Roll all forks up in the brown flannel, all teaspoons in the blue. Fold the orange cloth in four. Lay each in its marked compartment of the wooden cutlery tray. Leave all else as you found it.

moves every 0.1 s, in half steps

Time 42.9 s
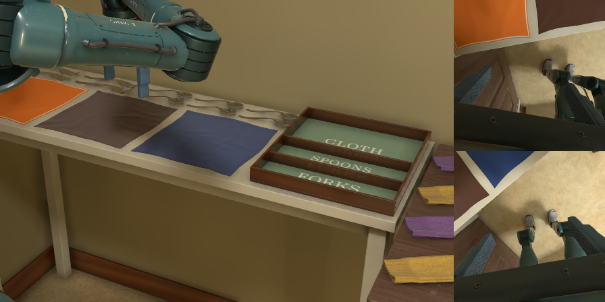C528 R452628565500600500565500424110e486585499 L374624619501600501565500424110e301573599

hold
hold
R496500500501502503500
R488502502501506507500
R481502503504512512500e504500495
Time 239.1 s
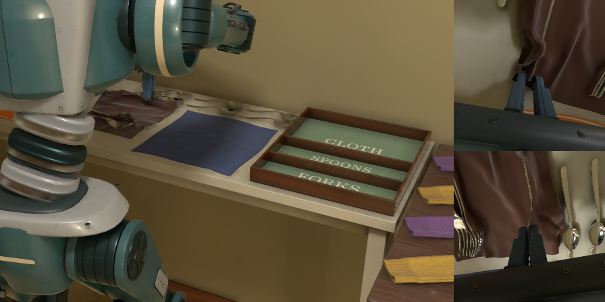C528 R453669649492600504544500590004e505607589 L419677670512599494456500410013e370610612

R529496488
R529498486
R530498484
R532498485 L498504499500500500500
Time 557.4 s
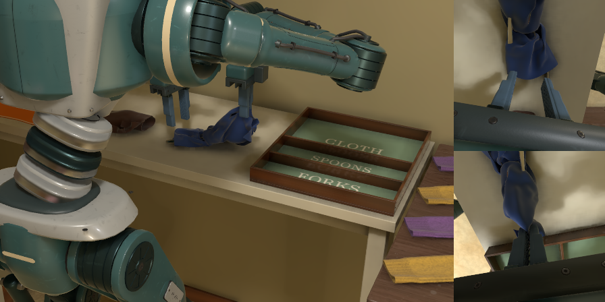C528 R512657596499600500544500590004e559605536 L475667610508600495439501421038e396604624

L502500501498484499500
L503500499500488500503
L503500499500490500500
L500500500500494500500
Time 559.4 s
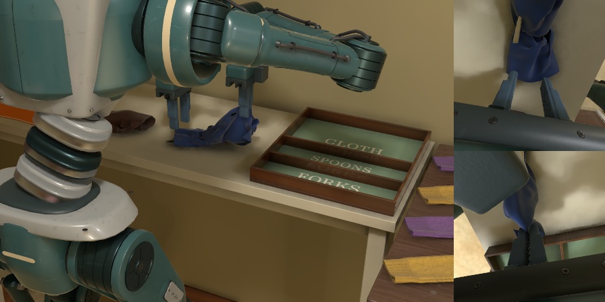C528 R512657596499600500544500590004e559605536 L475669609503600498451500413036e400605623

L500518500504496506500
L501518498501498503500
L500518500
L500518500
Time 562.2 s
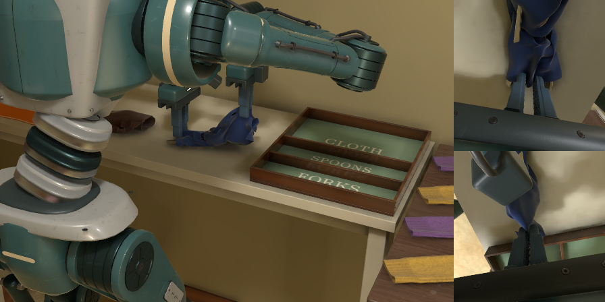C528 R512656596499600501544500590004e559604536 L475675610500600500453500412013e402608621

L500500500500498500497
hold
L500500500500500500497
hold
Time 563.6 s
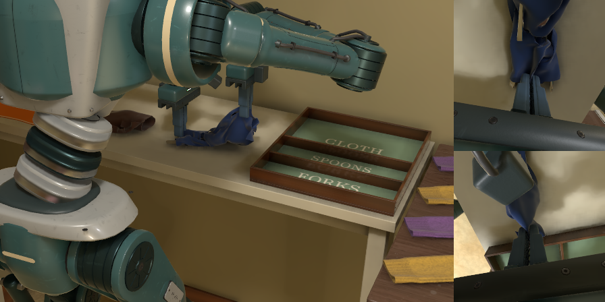C528 R512657596499600500544500590004e559605536 L475675609500600500453500412003e402608621

L500498500
L499496502
R500500500 L499490502
R501500498501500503500 L497484501
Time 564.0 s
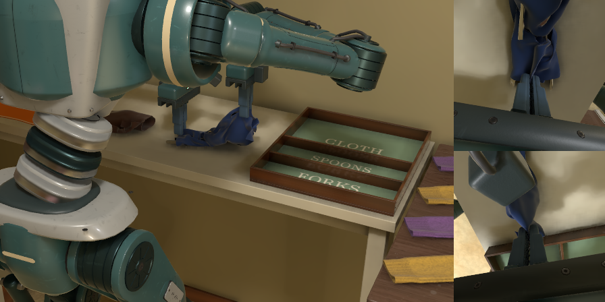C528 R512657596499600501544500590004e559605536 L475674610500600500453500412003e402607622

R501502498 L497480503
R501502498502500505500 L497478503
R501502498502500505500 L497478503
R500502496502500505500 L496480505
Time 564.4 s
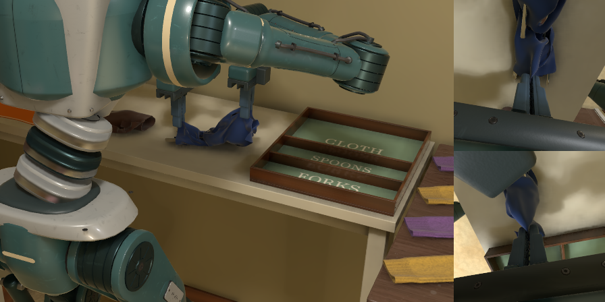C528 R512657595496600502544500590004e559605534 L474669610500600500453500412003e401605623

R500502496503500503500 L496480505
R502502496503500503500 L496478505499500497500
R501500498502500505500 L497476507498500495500
R501500498 L496474509497500492500
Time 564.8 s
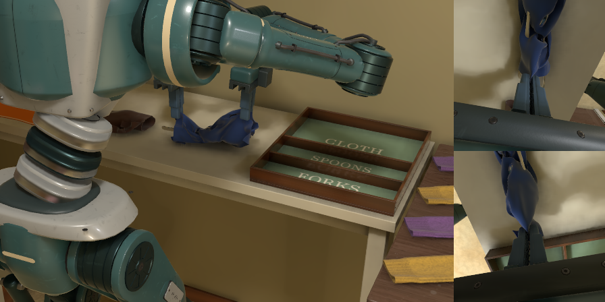C528 R512657595492600504544500590004e560605532 L474664612503600499453500412003e398603624

R501502498501500503500 L494476508495500491500
R501502498501500503500 L494478510495500491500
R501500498501500503500 L495482507496500494500
R501500498501500503500 L498486506498500495500
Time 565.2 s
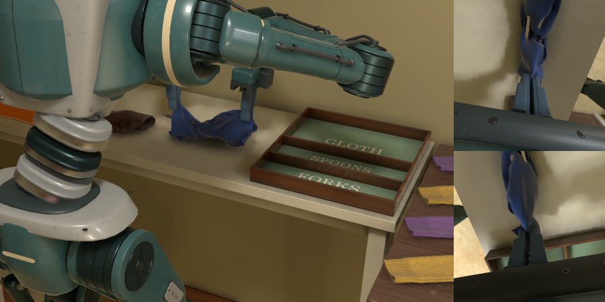C528 R512658594491599505544500590004e561605530 L472660613509600495453500412003e393602625

hold
L499498502
hold
hold
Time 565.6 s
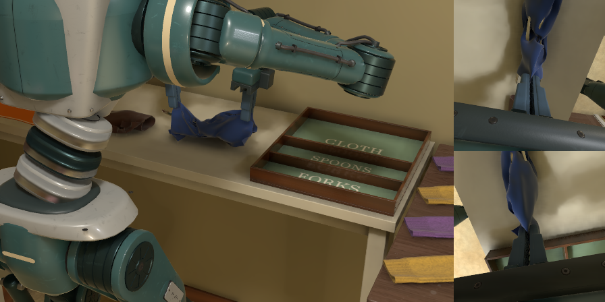C528 R512658594490599505544500590004e561605530 L472659614509599495453500412003e392602625

hold
hold
hold
hold
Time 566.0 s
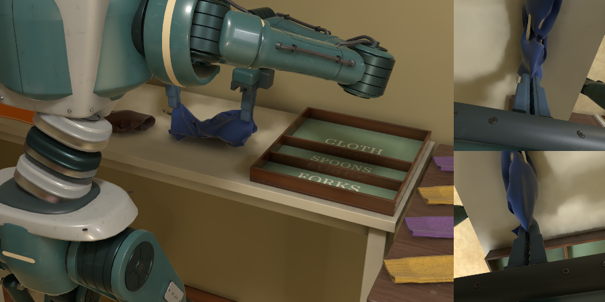C528 R512658594490599505544500590004e561605530 L472659614509599495453500412003e392602625

hold
R500504500 L500504500
R502510501499500497500 L502508501501500503500
R501518503498500495500 L504514502502500505500
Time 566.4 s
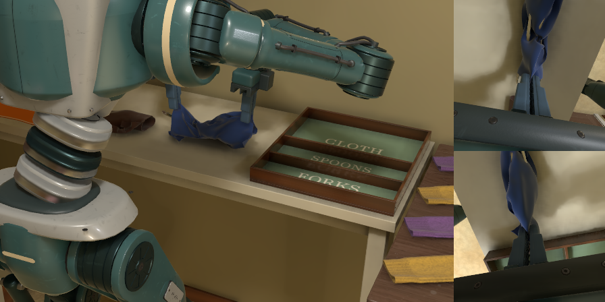C528 R512659594491600504544500590004e561605530 L473660614508600496453500412003e393602625

R501522503498500495500 L504520502502500505500
R503526503496500494500 L504524502502500505500
R503528503497500492500 L506526502504500506500e523500496
R502528505497500492500 L506524502503500508500
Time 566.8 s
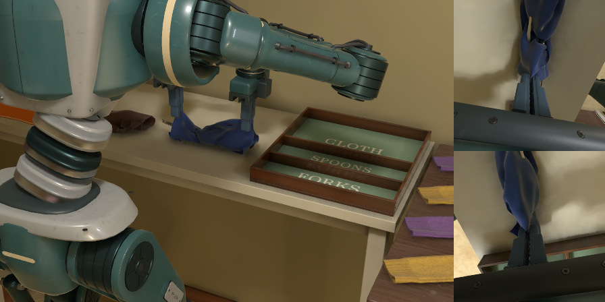C528 R513665595496600502544500590004e559608533 L474666614503600498453500412003e397603624

R501526503498500495500 L506520502504500506500
R501520503498500495500 L504516502503500503500
R501512503 L502512501501500503500
hold
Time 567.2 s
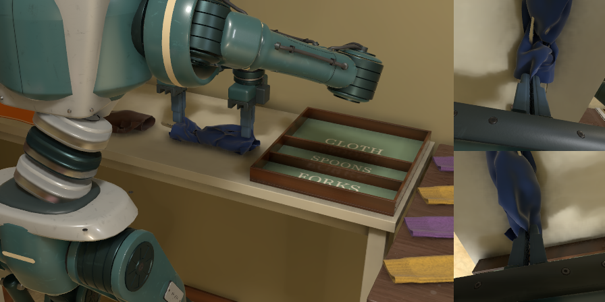C528 R513669596499600500544500590004e557609535 L474669615500600499453499412003e400604623

R500502500 L501502498
hold
hold
R500500500500500500510 L502500501500500500510
R501500503500500500512 L503500503500500500513
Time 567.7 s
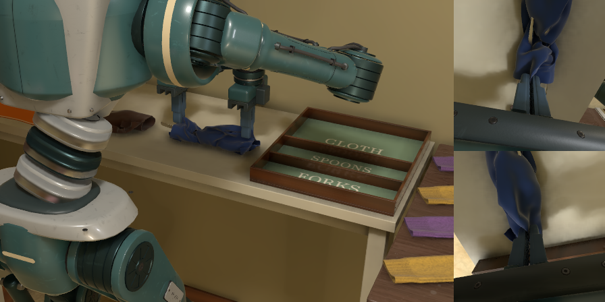C528 R513669596499600500544500590005e557609535 L475669615500600499453499412004e400604623

R502498505 L505498504
R503496503500500500508 L505496504500500500508
R499490497 L500492500
R497484490500500500506 L494488498500500500505
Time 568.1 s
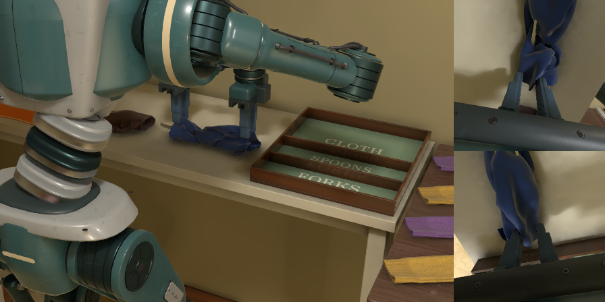C528 R513668596499600500544500590022e557609535 L475668615500600499453499412021e401604623

R495478485 L489482495
R493474480500500500506 L484476496500500500505
R494470478 L483474495
R494472478500500500506 L484476496500500500505
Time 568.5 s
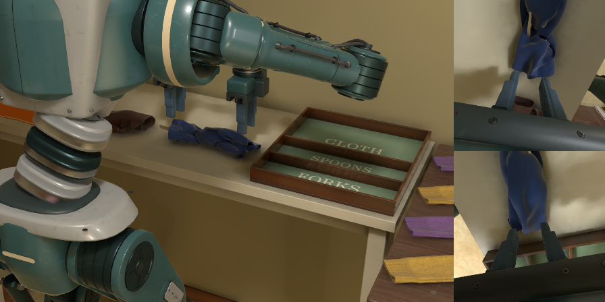C528 R512663592499600500544500590034e559607533 L472663614500600499453500412031e398602624

R494478482 L489480495
R496484488 L491486496
R499492493
hold
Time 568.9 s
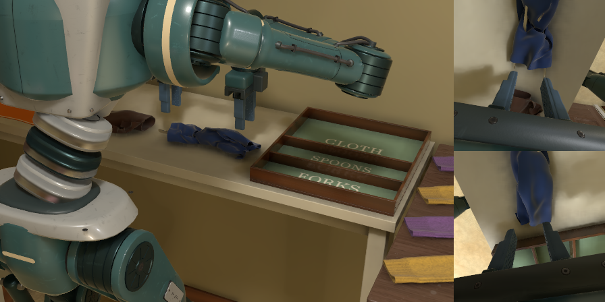C528 R511659589500600501544500590040e560606531 L470660613500600499453500412036e396600625

hold
hold
R497506497503500499496 L500506500500500500497
R495512491505500498492 L498512499500500500493
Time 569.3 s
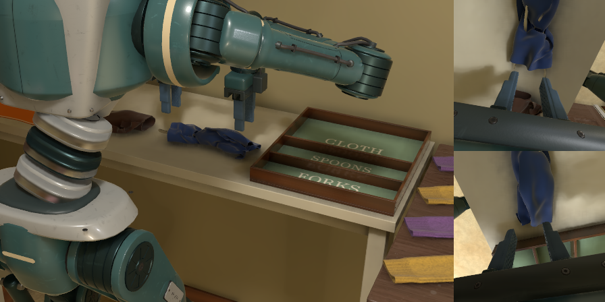C528 R511660588500600502544498590036e560606531 L470661613500600499453499412029e396600625

R493520484509500495500 L496520498
R493528480511500494496 L496528498500500500497
R491532479513500495500 L496532500
R492530484513500495500 L496532500
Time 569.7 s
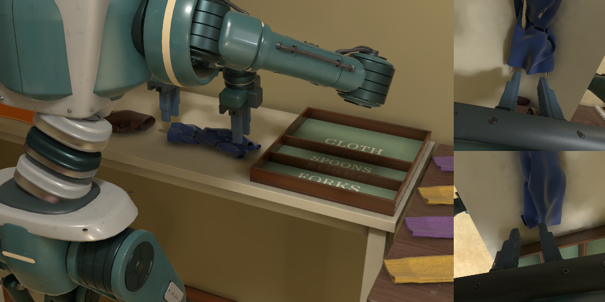C528 R509666584504599510544489589028e561608526 L469667613500600499453499412026e395603624

R494530489 L496530498
R498528495 L498526499
R500526500 L500524500
R501526503497500501497 L503524499
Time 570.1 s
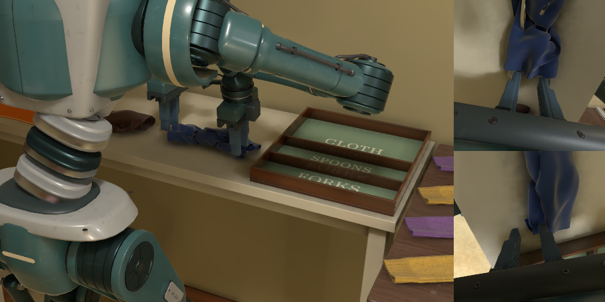C528 R509672583505599512544487589028e560611525 L469673613500600499453499412026e395606623

R502526505 L503522499
R502522505497500501500 L503518499
R503516503497500501500 L501514498500500500497
R501512503 L501510498
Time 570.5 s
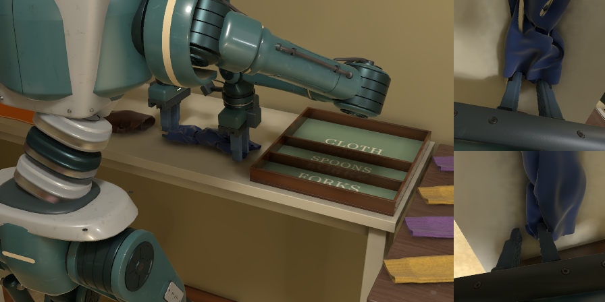C528 R509677585504599510544489589025e559612525 L470677613500600499453499412023e396608622

hold
L500502500
hold
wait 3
R502500501500500500494 L500502500500500500494
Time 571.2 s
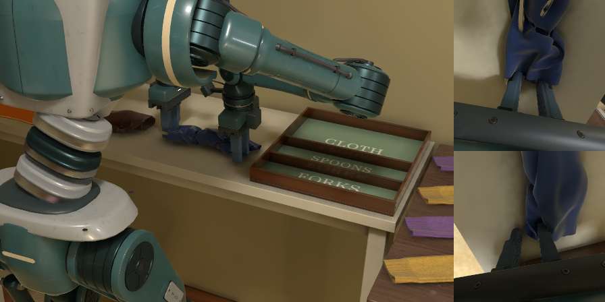C528 R509677585504599510544489589025e559613525 L470677613500600499453499412023e396609622

hold
R500500500500500500494 L500502500500500500494
R500500500500500500494
R500500500500500500495 L500500500500500500496
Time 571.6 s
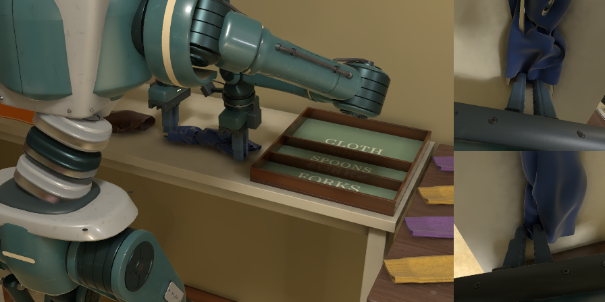C528 R509677585504599510544489589010e559613525 L470677613500600499453500412009e396609622

R500500500500500500496
R500500500500500500497 L500500500500500500497
R500500500500500500497
L500500500500500500497
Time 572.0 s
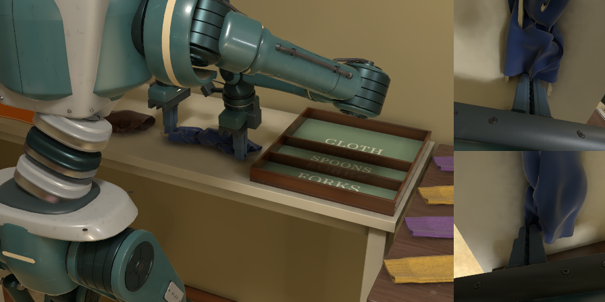C528 R510677585504599510544489589003e559613525 L470677613500600499453500412003e396609622

R500500500500500500497
hold
L500500500500500500504
R500502500497500501504
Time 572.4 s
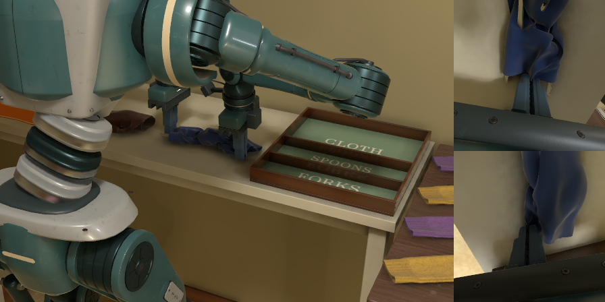C528 R509677585504599510544489589002e559613525 L470677613500600499453500412003e396609622

hold
R500500500500500500500
hold
hold
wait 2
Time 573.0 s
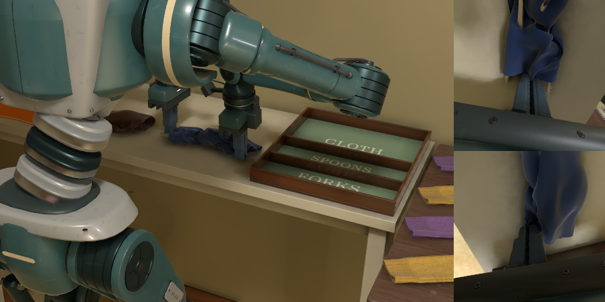C528 R509677585504599510544490589003e559613525 L470677613500600499453500412003e396609622

R502496501 L500498500
R504490502497500501500 L497494501
R506482502494500504500e505482509 L497486503
R507476503491500505500e504482510 L495482502
